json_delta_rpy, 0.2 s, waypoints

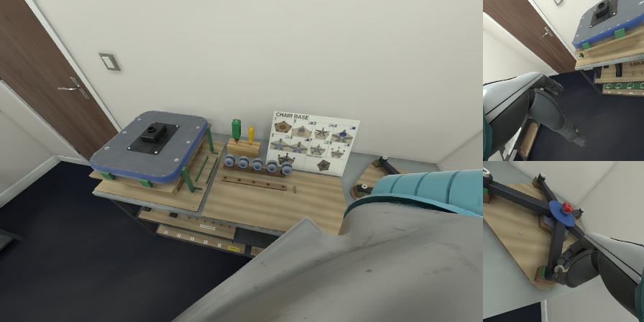R -152 -709 87, 1 0 -100, 9 -100 0, 17, tips 14 30 125, 21 61 126, 4 61 125. L 366 422 349, 0 0 -100, -100 0 0, 96, tips 15 12 123, 21 -106 124, 4 -106 125. Base. Head -34 48. Camera 96 -44 719, 55 -37 -74, -56 -83 0

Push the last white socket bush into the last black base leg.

{"right": {"position": {"x": 0.0, "y": -0.1, "z": -0.2}, "rotation": {"roll": 0.1, "pitch": 0.7, "yaw": 0.3}, "grip": 0.26, "thumb": {"thumb_x": 0.0, "thumb_y": -5.0, "thumb_z": 0.0}, "index": {"index_x": 0.0, "index_y": 7.0, "index_z": 0.0}, "middle": {"middle_x": 0.0, "middle_y": 7.0, "middle_z": 0.0}}, "left": {"position": {"x": -0.1, "y": -0.1, "z": -0.3}}, "base": {"forward": -0.5, "left": -0.3, "turn_left": 0.0}, "head": {"pan": 0.1, "tilt": 0.0}}
